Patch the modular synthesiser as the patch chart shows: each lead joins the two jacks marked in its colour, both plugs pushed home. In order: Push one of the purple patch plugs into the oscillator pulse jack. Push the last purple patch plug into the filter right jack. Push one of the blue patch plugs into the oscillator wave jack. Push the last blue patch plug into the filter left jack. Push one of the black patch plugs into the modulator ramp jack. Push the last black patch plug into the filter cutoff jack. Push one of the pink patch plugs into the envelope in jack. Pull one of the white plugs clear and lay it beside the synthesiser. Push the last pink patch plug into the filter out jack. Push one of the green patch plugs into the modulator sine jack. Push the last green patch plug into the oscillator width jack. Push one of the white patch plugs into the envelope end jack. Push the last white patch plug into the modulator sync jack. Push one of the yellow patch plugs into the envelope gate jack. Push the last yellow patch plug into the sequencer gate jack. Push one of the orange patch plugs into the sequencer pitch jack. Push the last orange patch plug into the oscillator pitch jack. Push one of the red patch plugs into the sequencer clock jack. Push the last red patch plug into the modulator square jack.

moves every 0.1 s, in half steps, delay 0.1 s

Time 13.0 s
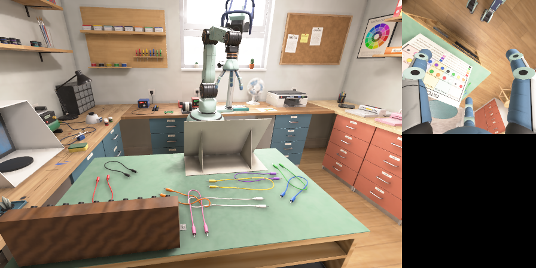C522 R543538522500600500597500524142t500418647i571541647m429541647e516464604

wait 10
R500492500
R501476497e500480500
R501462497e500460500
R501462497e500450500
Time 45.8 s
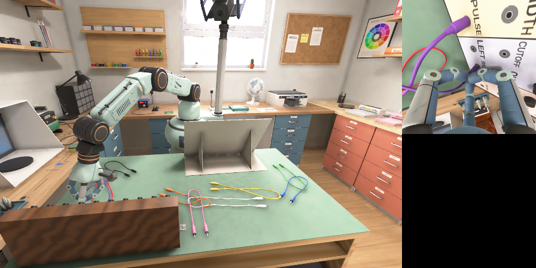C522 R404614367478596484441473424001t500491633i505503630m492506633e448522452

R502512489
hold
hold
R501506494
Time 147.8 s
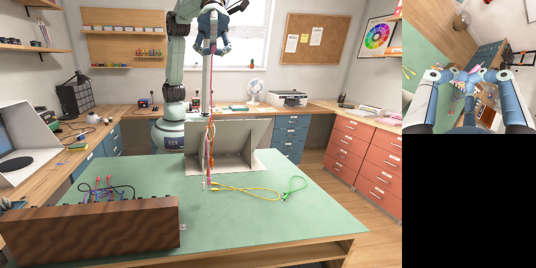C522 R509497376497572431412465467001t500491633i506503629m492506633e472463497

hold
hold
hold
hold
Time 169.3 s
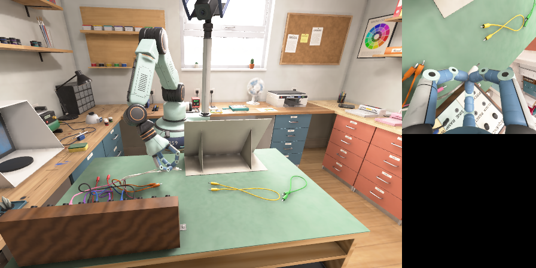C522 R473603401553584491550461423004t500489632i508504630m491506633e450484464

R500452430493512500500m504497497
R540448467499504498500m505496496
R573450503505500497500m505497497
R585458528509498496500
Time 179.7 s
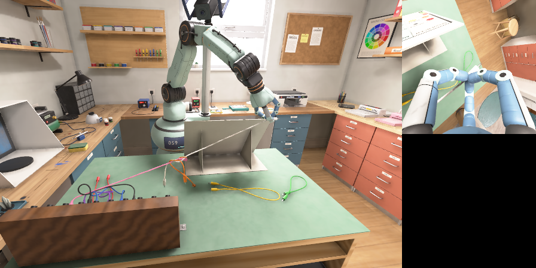C522 R577559433554583514562472426002t500490633i505503630m491506634e491474485

R537492508
R537492508
R536492507
R536492507
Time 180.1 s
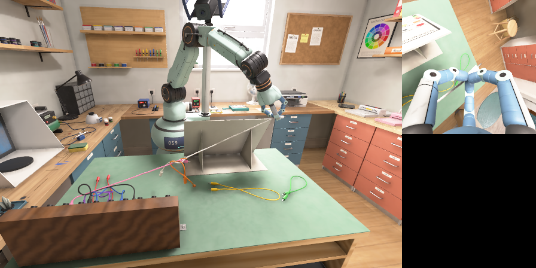C522 R585557435554583514562472427002t500490633i505503630m491506634e494476485

R537492508
R536492509
R535492508
R531494506
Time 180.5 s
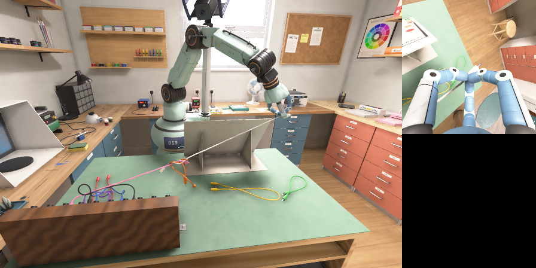C522 R592556436554583514562472427002t500490633i505503630m491506634e498478485

R518496502
hold
R501500502
hold
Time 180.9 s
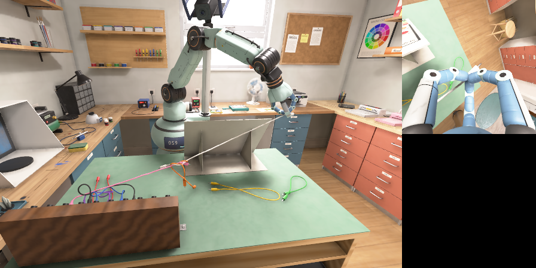C522 R595555437554583514562472426002t500490633i505503630m491506634e500479485

hold
hold
hold
hold
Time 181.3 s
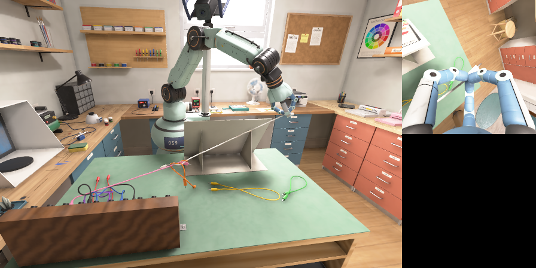C522 R595555437554583514562472426002t500490633i505503630m491506634e500479485

hold
hold
hold
hold
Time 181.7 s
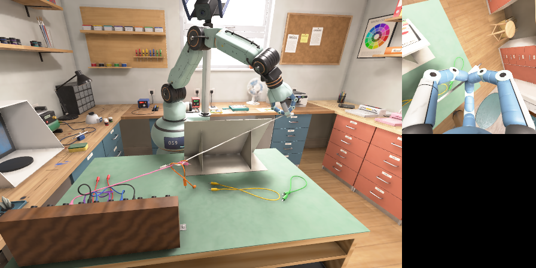C522 R595555437554583514562472426002t500490633i505503630m491506634e500479485

hold
hold
hold
hold
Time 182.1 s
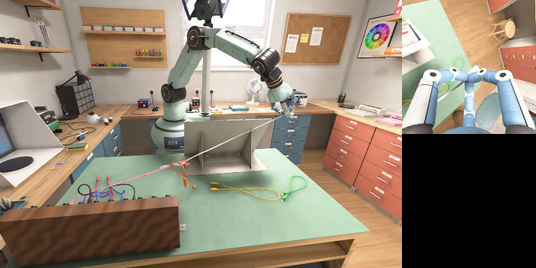C522 R595555437554583514562472426002t500490633i505503630m491506634e500479485

R517502500
R534502500
R543502502
R543502502
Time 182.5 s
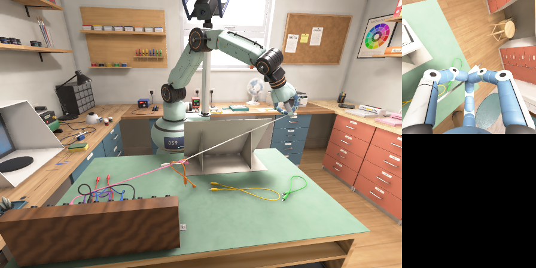C522 R599555437554583514562472426002t500490633i505503630m491506634e502481484

R543502502
R544502501
R543502499
R544504501
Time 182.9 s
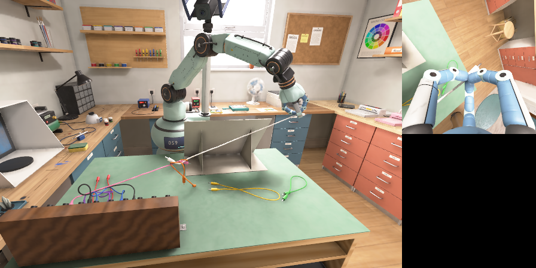C522 R608555437554583514562472427002t500490633i505503630m491506634e508486483

R544502501
R546500502
R546502502
R546502502
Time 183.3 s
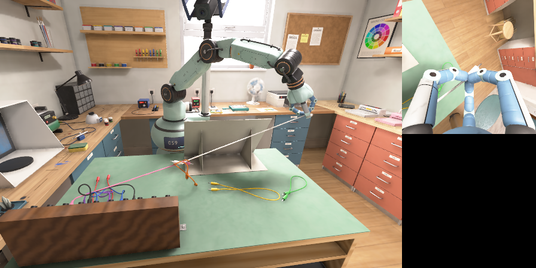C522 R617556437554583514562472426002t500490633i505503630m491506634e514493481

R547502504
R544502504
R529502504
hold
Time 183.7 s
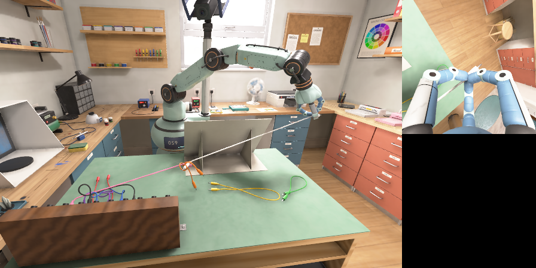C522 R624556437554583514562472426002t500490634i504503630m490505634e520501480

hold
hold
hold
hold
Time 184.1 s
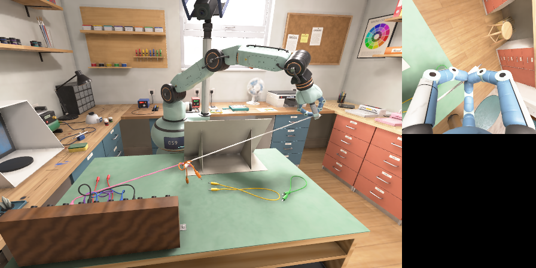C522 R625556437554583514562472426002t500490634i504503630m490505634e521502480

hold
hold
hold
hold
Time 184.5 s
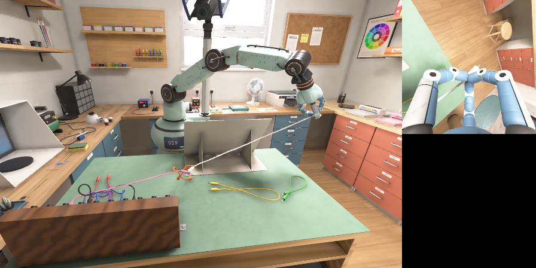C522 R625556438554583514562472426002t500490633i505503630m491506634e521502480

Rt500505497i499500500m506495495
hold
hold
Ri499499499
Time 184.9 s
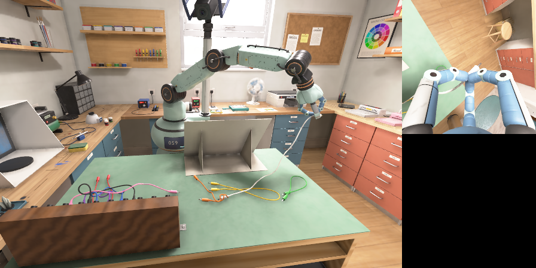C522 R625556438554583514562472426002t500491633i505503630m492507634e521502480

hold
hold
hold
hold
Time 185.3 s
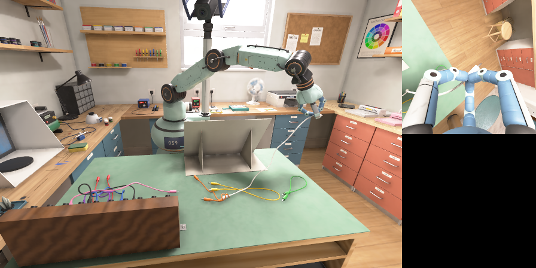C522 R625556437554583514562472426002t500491633i505503630m492507634e521502480

hold
hold
hold
hold
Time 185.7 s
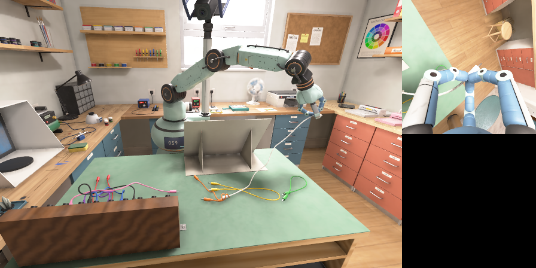C522 R625556437554583514562472426002t500491633i505503630m492507634e521502480

hold
hold
hold
hold
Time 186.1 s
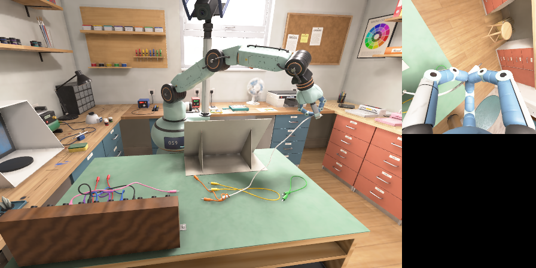C522 R625556437554583514562472426002t500491633i505503630m492507634e521502480

R485476493500502500500
R470454482500508500500
R453446464498522504500
R441450451497536507500
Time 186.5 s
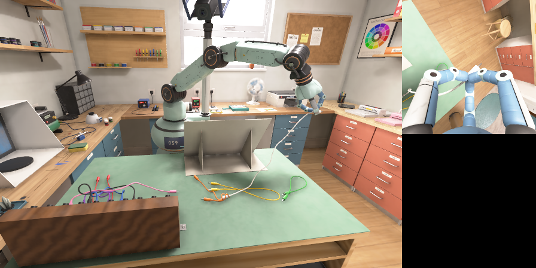C522 R621550435555583511558472424002t500491633i505503630m492507634e519499480

R440452445498544508500
R438454443497546507500i498499499m506495495
R438458438498548504500t500506496m507494494
R432460433497548502500i497498498m508494494
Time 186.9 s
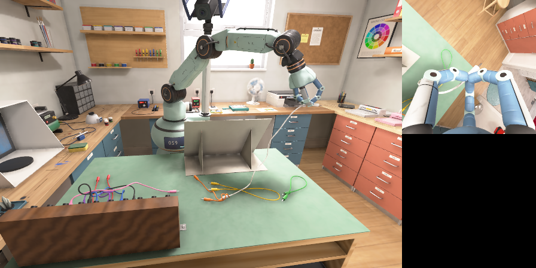C522 R608540422551585492532473409002t500491633i505503630m492507634e510488482

R429468430497548502500
R430476427496548501500
R433486427496548498500
R431496426496548498500
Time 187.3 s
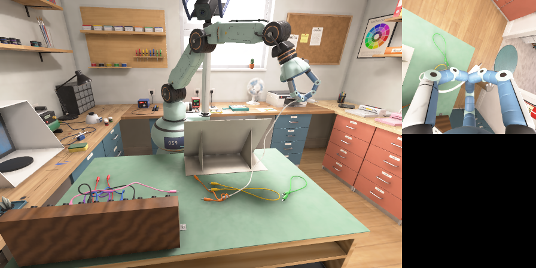C522 R592534405545585473497471404001t500491633i505503630m492507634e503482483

R431506429497548499500
R432516430497548499500
R433526432497546499500
R434538436498544501500
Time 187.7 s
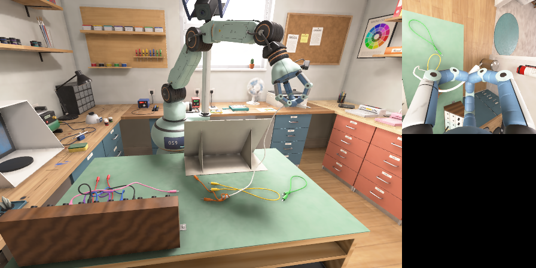C522 R577535389534584457463470412001t500491633i505503630m492507634e498481481

R435550441500542500500
R436558447500542500500
R437566451501540502500
R439574457501538502500
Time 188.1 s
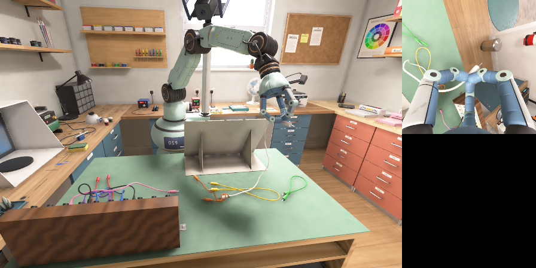C522 R562546376519584449437470428001t500491633i505503630m492507634e497484477

R439578462499536503500
R441580468501534504500
R442584472501532502500
R441588475501532502500i498498499m506494495
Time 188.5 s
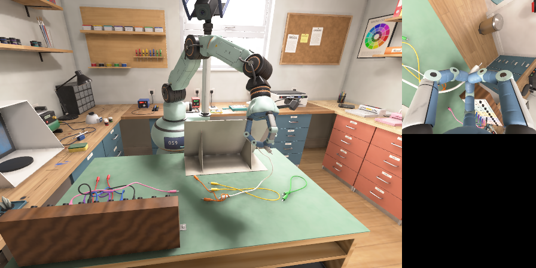C522 R549564368503585447421470447001t500491633i505503630m492507634e497489471

R440590481498532501500t500505497i498499499m506495495
R441590485498530501500
R442590489498528501500m506494495
R440590491497528499500
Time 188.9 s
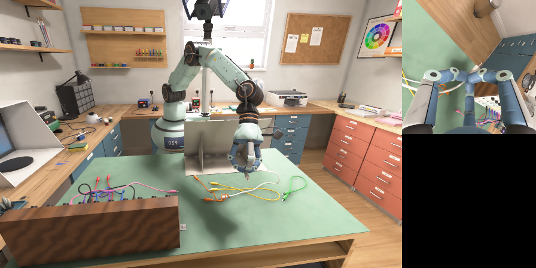C522 R535583364491584447411469467001t500491633i505503630m492507634e497496465

R439592493497528499500m506495495
R441590495496526498500
R440592498496526498500
R446592499496524498500
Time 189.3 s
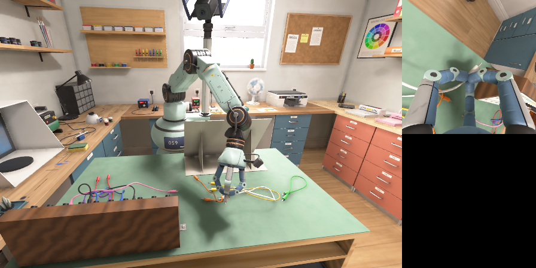C522 R522603362481583448406470486001t500491633i505503630m492507634e496504459

R453596499495522496500
R464590498497518495500
R478570500499512498500
R491550501
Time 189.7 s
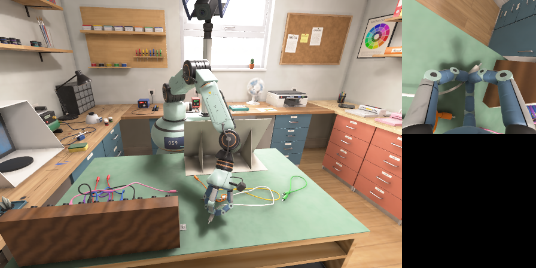C522 R513623362475583450404472501001t500491633i505503630m492507634e496515453

R498526501
hold
hold
hold
R499512498
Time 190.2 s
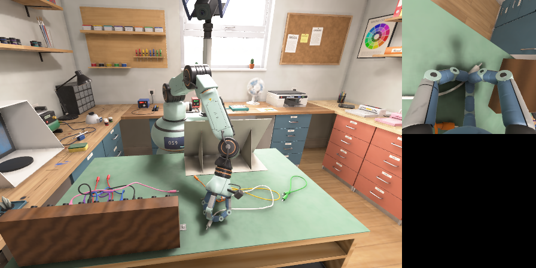C522 R512628362475583450404472502001t500491633i505503630m492507634e496519451

R496520498
R496516498
hold
hold
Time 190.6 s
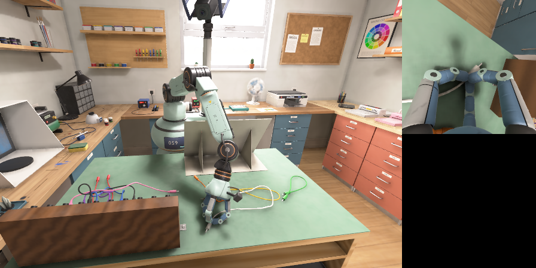C522 R511630361475583450404472502001t500491633i505503630m492507634e496521450

hold
Rt500504497i499499500m504495496
Rt500499498i504502501m500498497
Rt500493499i509505502m494501498
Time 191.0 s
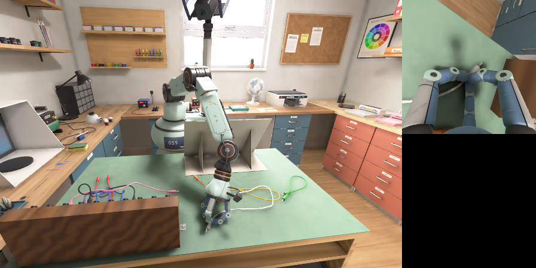C522 R511631361475583450404472502001t500491633i505503630m492507634e496521450

Rt500492499i510506502m493502499
Rt500493500i508505502m493503500
Ri504502501
hold
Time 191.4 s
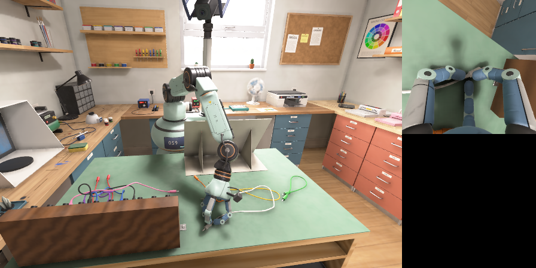C522 R511631361475583450404472502017t500483632i514508632m486508632e496521450

hold
Rt500499501m499501501
hold
hold
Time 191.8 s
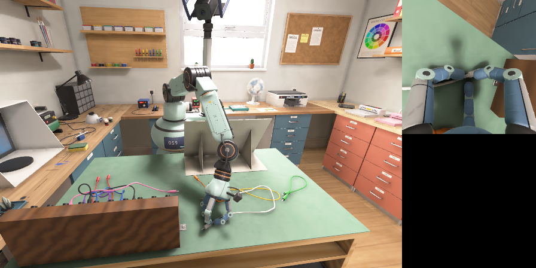C522 R511630362475583450404472502020t500482632i516509632m484509632e496521450

hold
R501488502
R501476504m500499500
R501466512
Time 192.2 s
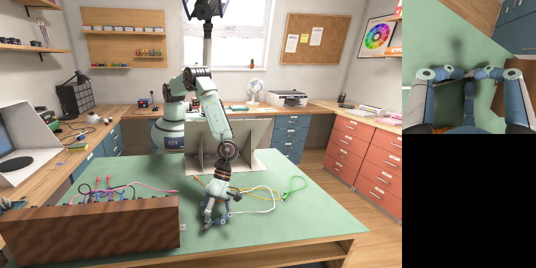C522 R511630362475583450404472502021t500482633i516509632m484510633e496521451

R501464519
R503468518
R500478514t500501500
R500490507
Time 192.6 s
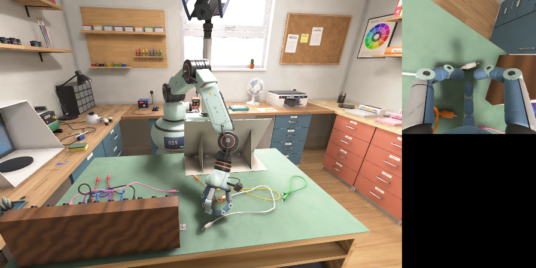C522 R512622365475583449404472502021t500481633i516509632m484509633e496513453

R501496502
R500500500
hold
R498498501
R488482504503500501500
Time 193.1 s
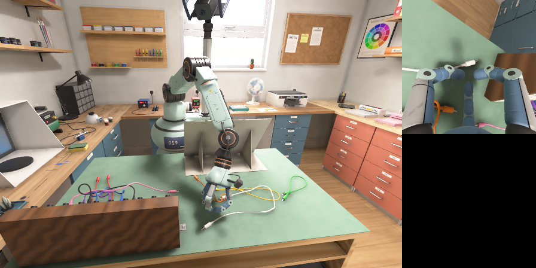C522 R512621366475583450404472502020t500482633i516509632m484509633e496512454

R475464505505496504500
R460448509519476514500
R450438513534454520500
R445434516541442520500
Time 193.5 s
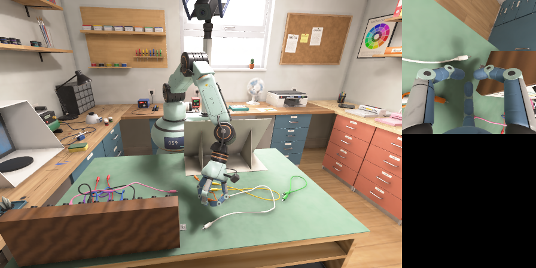C522 R507614367474585453406467493020t500482633i516509632m484509633e492505456

R438434519543434516500
R432442525543430509500
R430452529540428501500
R427464536537426494500
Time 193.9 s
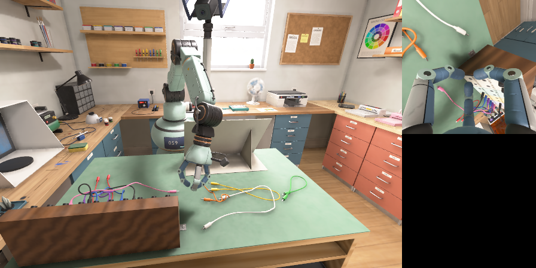C522 R494601372482593470426466442020t500482633i516509632m484509633e481494459

R426478541532426487500
R425494547527426479500
R429510549521426474500
R436528552512426468500
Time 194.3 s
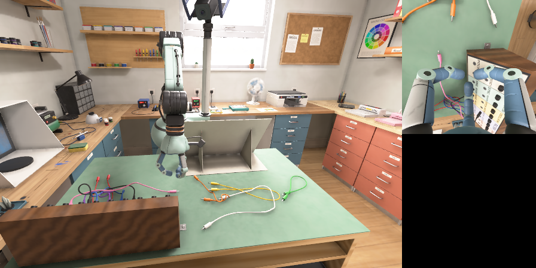C522 R478596382502599488468489406020t500482633i516509632m484509633e467487461

R446544552505428462500
R457558547495432457500
R466566543485434454500
R482570534478442457500
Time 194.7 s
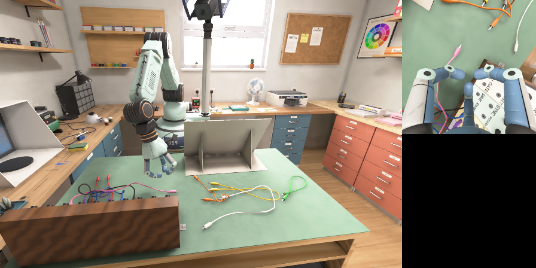C522 R468605393532595500519494402020t500482633i516509632m484508633e453490459

R497570524477452463500
R506558513484472477500
R511542505496488491500
R507522503
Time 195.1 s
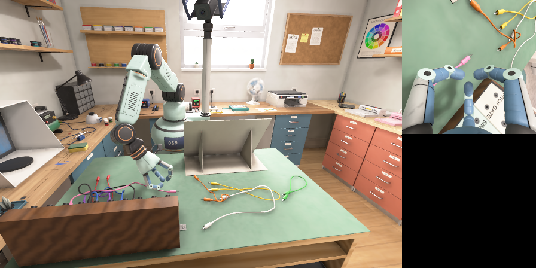C522 R467619398555583503546472416020t500482633i516509632m484508633e444501452

R503506501
hold
hold
R509514506
R518526509
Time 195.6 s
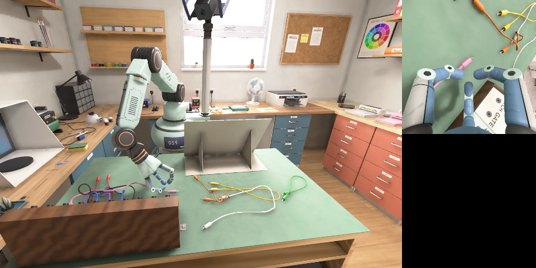C522 R468621399556583504547472416020t500482633i516509632m484508633e444503451

R518528509500498500500
R513524508
R509522506
R504522502
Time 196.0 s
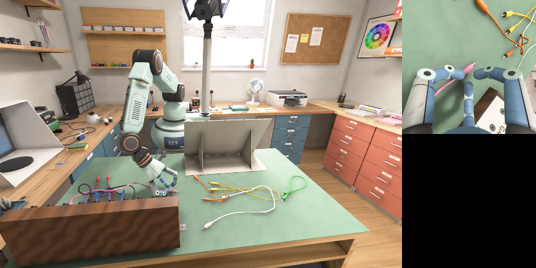C522 R471627400556583504548472417020t500482633i516509632m484508633e445506449

R501520502
R500518500
R500510500
Rt500499500
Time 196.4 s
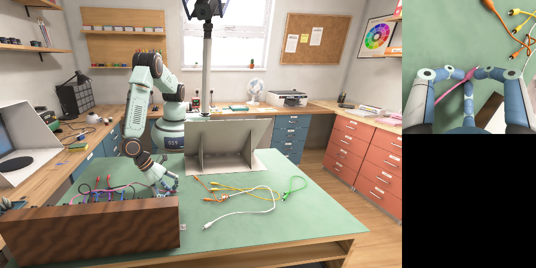C522 R472631401556583504548472417020t500483633i516509632m484509633e445508448

hold
hold
Rt500504501i496498500m504498500
hold
Rt500504500i496498500m504497500
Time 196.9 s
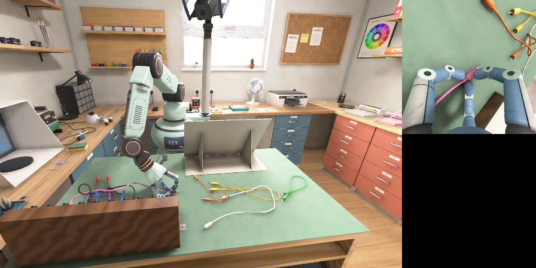C522 R472631401556583504548472417016t500485632i514508633m486508633e446508448

Rt500504500i496498500m504497500
Rt500504500i496498500m504497500
Rt500502500i500499500m500499500
Rt500501498i497498497m503498497
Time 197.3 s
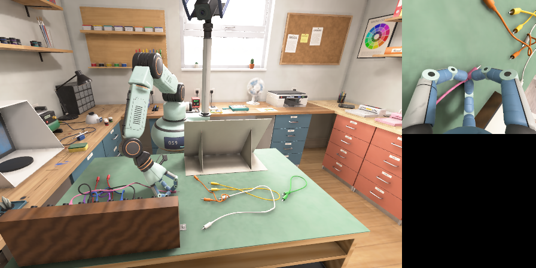C522 R472631401556583504548472417010t500488633i512507633m489506634e445509448

Rt500503497i495497496m505497496
hold
Ri497499499
hold
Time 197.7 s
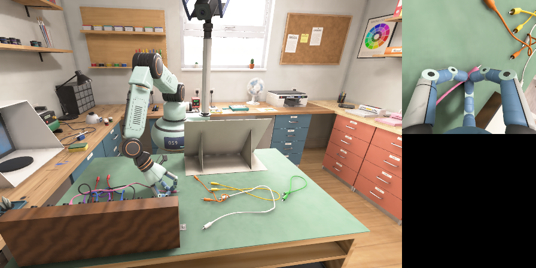C522 R472631401556583504548472417006t500489632i509505630m490506632e445509448

hold
R500486500498500501500i499500501
R500466500499502503500
R496440498508512511500t500503498i499499501m503496497
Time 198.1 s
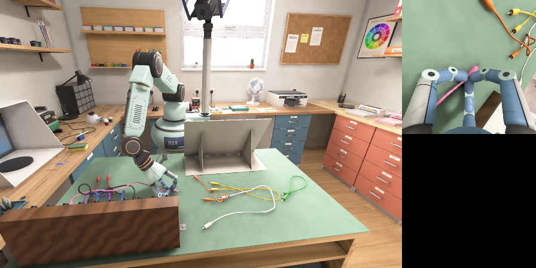C522 R472629401555583504548472417005t500489632i509505631m491506632e446508448

R488420494517522525500t500503499i498498499m504497498
R476406490522534536500i497498498m504497497
R463406489521546541500t500504498i496498498m505497497
R443414488516556545500i496498498m506496496
